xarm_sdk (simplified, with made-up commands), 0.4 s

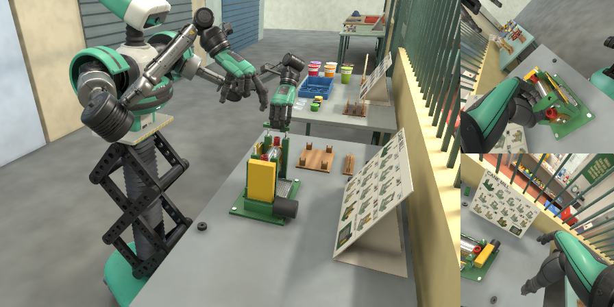R 506 -220 422, 0 0 -100, 100 -8 0, 96, tips 15 -12 123, 24 105 124, 6 106 125, -10 40 66, -21 39 59. L 525 84 254, 0 0 -100, 5 100 0, 19, tips 16 -30 124, 22 -64 126, 4 -63 126, -12 -60 122, -28 -59 109. Base. Camera 809 -1043 706, -34 83 -44, 93 38 -1
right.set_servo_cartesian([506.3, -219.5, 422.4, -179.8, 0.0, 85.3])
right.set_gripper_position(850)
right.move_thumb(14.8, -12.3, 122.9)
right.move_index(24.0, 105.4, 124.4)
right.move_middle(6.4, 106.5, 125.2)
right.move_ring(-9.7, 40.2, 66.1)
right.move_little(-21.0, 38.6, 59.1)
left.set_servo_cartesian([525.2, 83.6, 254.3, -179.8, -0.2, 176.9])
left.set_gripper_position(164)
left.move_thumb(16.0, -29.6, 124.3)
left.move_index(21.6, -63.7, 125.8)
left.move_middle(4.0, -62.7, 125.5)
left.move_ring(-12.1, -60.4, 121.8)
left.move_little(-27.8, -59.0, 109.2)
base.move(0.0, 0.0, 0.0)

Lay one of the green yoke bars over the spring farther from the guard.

right.set_servo_cartesian([506.0, -219.4, 422.5, -179.8, 0.0, 85.3])
right.move_thumb(14.8, -12.6, 123.4)
right.move_index(23.9, 105.1, 124.5)
right.move_middle(6.4, 106.6, 125.1)
right.move_ring(-9.8, 40.3, 66.3)
right.move_little(-20.9, 38.8, 58.4)
left.set_servo_cartesian([526.1, 88.5, 246.8, -179.7, -0.9, 174.1])
left.set_gripper_position(35)
left.move_thumb(16.3, -51.7, 117.0)
left.move_index(20.8, -51.1, 121.5)
left.move_middle(4.2, -56.6, 123.2)
left.move_ring(-11.8, -57.2, 120.8)
left.move_little(-27.8, -59.5, 109.3)
